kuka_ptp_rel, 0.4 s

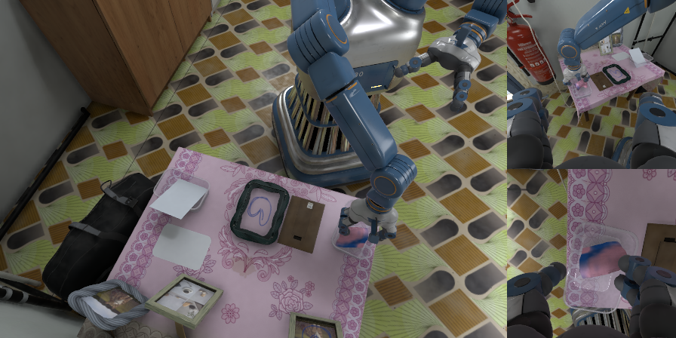R joints 13 76 25 60 112 -52 -25, 645 -166 83, 17 -11 -98, -48 -88 1, 62, tips 0 -43 116, 15 42 117, -15 42 117. L joints -16 25 -15 142 -57 -45 96, 420 7 327, 52 -73 -44, -81 -59 2, 115, tips 0 72 116, 15 -71 117, -15 -71 117. Torso joints 7. Camera 872 -447 909, -49 4 -87, 18 98 -6

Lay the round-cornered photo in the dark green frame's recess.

R: PTP_REL {A1 1.74, A2 -5.86, A3 0.55, A4 6.03, A5 -0.57, A6 0.66, A7 0.12}
R: GRIP(87.7)
R: SET_thumb({thumb_x 0.0, thumb_y -14.3, thumb_z 0.0})
R: SET_index({index_x 0.0, index_y 13.9, index_z -0.1})
R: SET_middle({middle_x -0.1, middle_y 13.6, middle_z 0.2})
L: PTP_REL {A1 -0.09, A2 0.01, A3 0.02, A4 0.01, A5 0.14, A6 0.05, A7 -0.06}
